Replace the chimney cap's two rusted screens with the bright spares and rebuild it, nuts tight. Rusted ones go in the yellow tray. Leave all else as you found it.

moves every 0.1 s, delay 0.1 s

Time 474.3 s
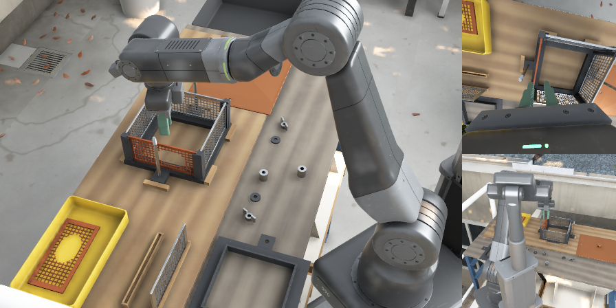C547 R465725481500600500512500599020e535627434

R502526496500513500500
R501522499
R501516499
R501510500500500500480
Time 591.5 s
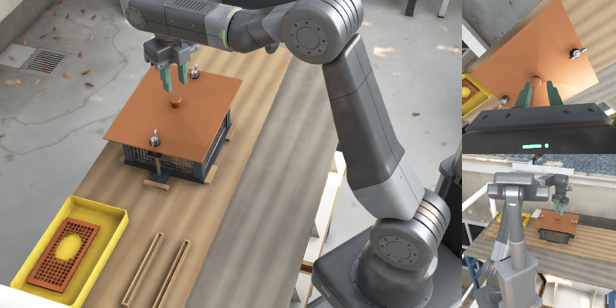C547 R469712503500600500572500569032e535629443

R496499484500471500500
R496500484500472500500
R495500484500472500500
R495500484500472500500
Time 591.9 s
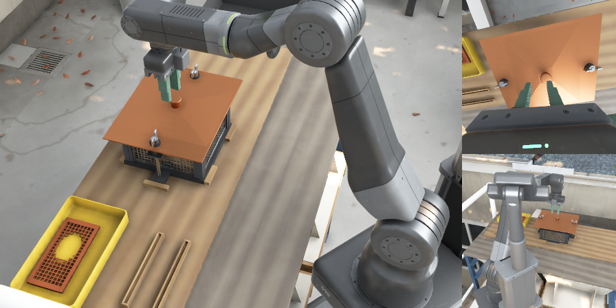C547 R467712497500600500537500593032e536628440

R495500484500472500500
R495500483500471500500
R495500483500471500500
R495500483500472500500
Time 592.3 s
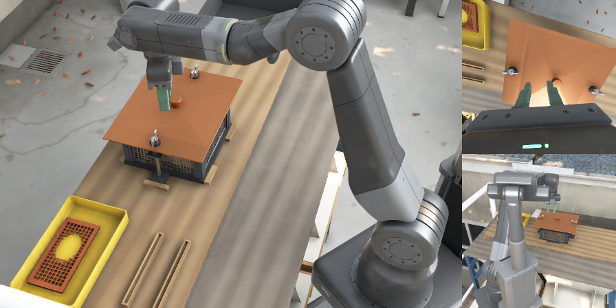C547 R464713490500600500494500600032e536627437

R495501483500472500500
R495502482500472500500
R495502482500472500500
R495503482500472500500
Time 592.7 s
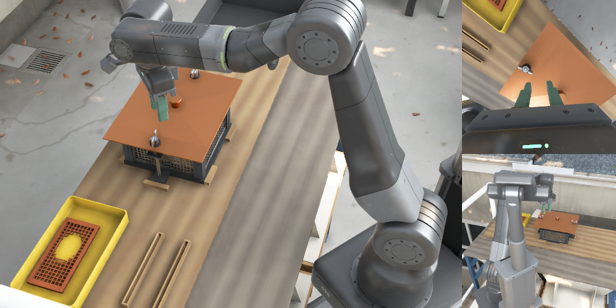C547 R461713482500600500454500589032e535627434

R495504481499472500500
R495507482499472500500
R496511485500474500500
R498517491500483500500
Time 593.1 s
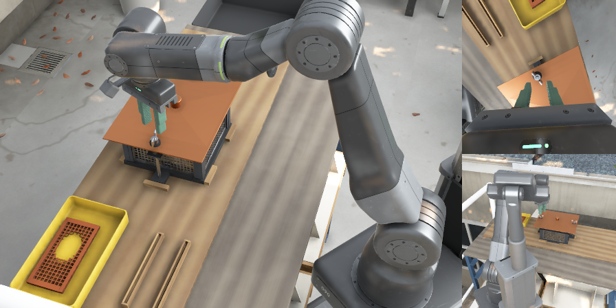C547 R459716475500600500421500562032e535627431

R500519496500493501500
R501516499
R501510500500500500468
R501505500
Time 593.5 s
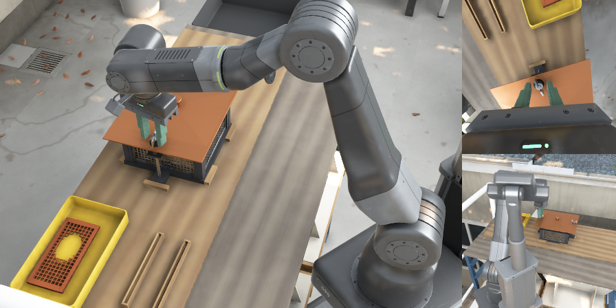C547 R458724473500600500415500553032e533628431

hold
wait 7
R502498500
hold
hold
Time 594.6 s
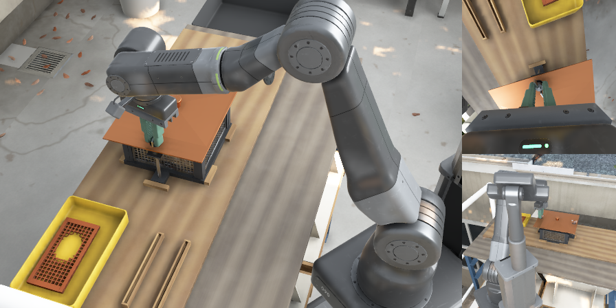C547 R458725474500600500415500553014e532628431

R502498500500518500500
R502498500500534500500
R502498500500538500500
R502498500500534500500
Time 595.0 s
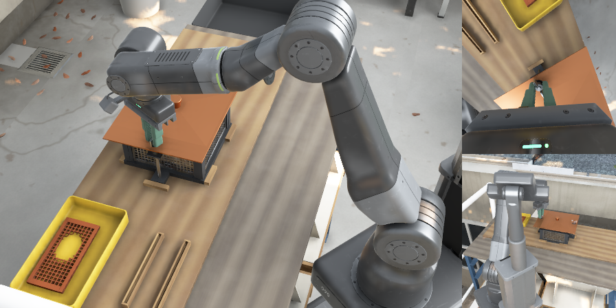C547 R458725474500600500435500576014e532628431

R502498500500521500500
hold
R502498500500503500500
hold
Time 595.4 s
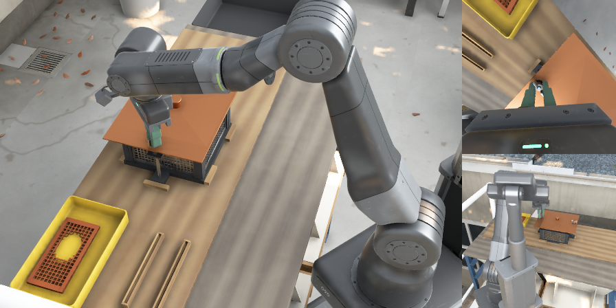C547 R458725474500600500455500589014e532628431

hold
R502498500500524500500
R502498500500544500500
R502498500500534500500
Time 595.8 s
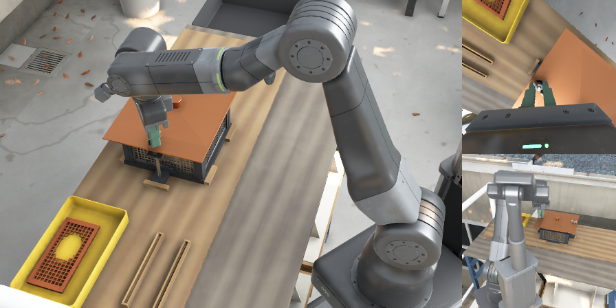C547 R458725474499600500475500597015e532628431

hold
hold
R502498499500503500500
hold
hold
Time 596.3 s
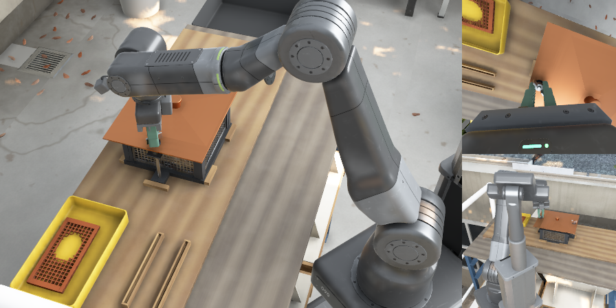C547 R459725474500600500494500600015e532628431

R502498500500517500500
R502498500500529500500
R502498500500523500500
hold
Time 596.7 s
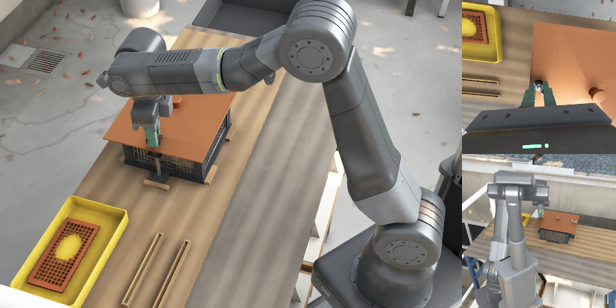C547 R459725474500600500517500599015e532628431

hold
hold
R502498499500503500517
hold
hold
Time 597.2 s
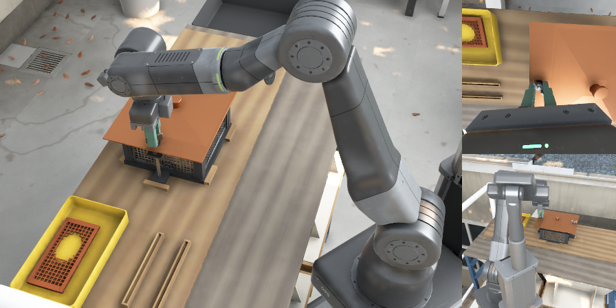C547 R459725474500600500519500598016e532628431

hold
hold
hold
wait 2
R501491500
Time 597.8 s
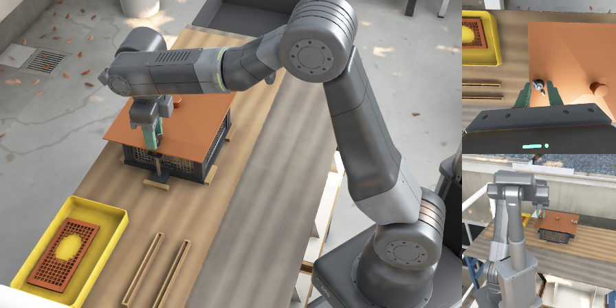C547 R459724474500600500522500598032e532628431

R501482500
R503470499
R506462497500500500528
R514458494
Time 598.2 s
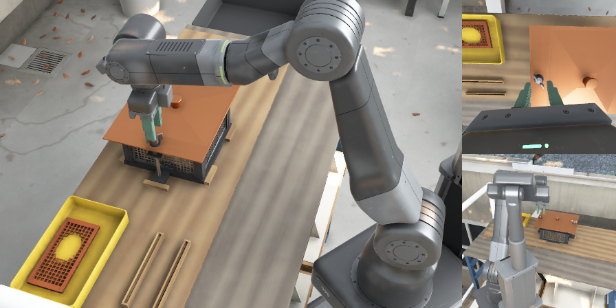C547 R459715474500600500522500598032e535626430

R523460492
R533467489
R540476487
R540485486
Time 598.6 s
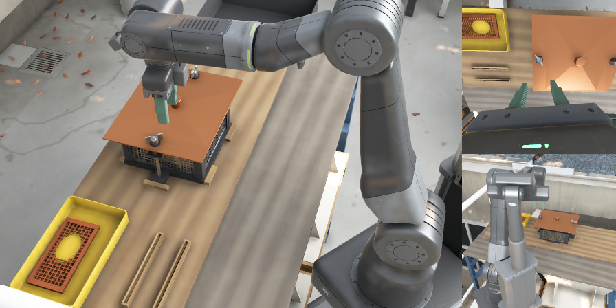C547 R470700470500600501522500598057e547621426

R536493487
R528497490
R521499492
R514500494
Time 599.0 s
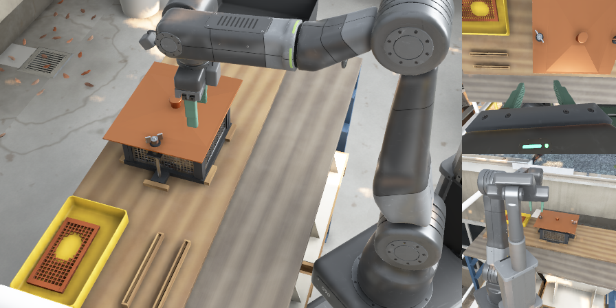C547 R484697465500600500522500598060e562616421

R509500496
hold
R502499499
hold
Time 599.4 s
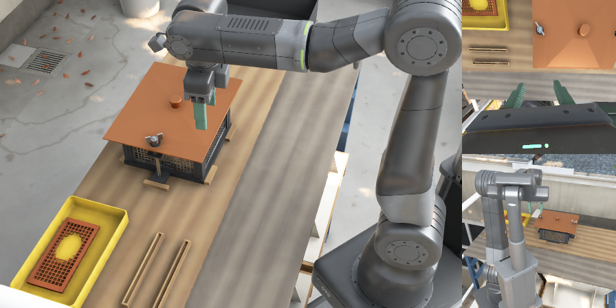C547 R487697464500600500522500598060e566615420

hold
hold
hold
hold
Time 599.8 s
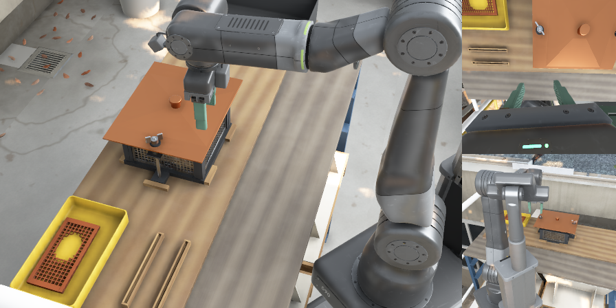C547 R487697464500600500522500598060e566615420

R500500499
hold
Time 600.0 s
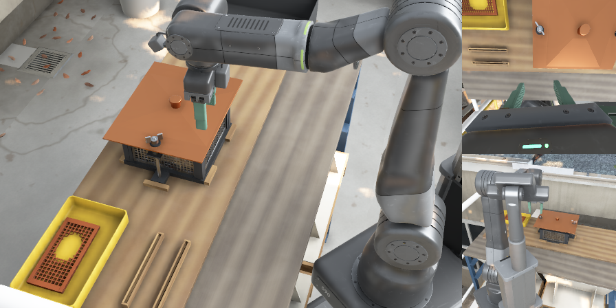C547 R487697464500600500522500598060e566615420

hold
hold
hold
hold
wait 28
done
